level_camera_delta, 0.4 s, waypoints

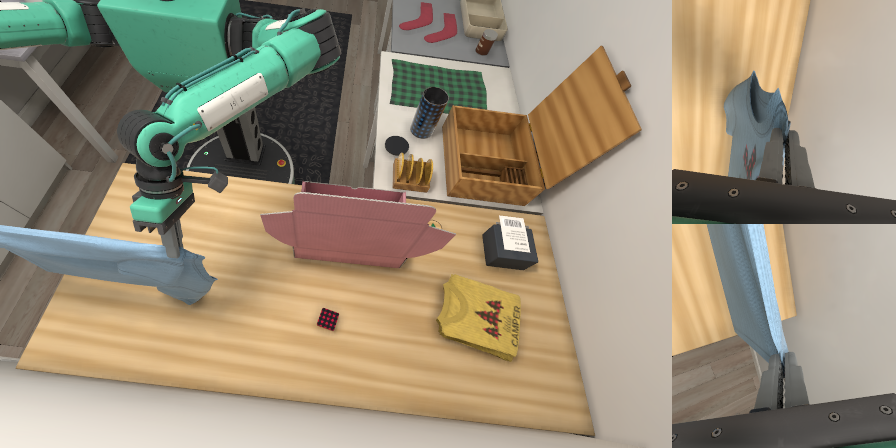R -644 558 265, -5 86 -50, -9 -50 -86, 4. L -260 558 224, -5 87 -50, -10 -50 -86, 4. Base. Camera 888, 6 89 46, 100 -7 0

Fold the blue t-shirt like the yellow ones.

R503531533500500500497 L504531533500500500497 B500500500
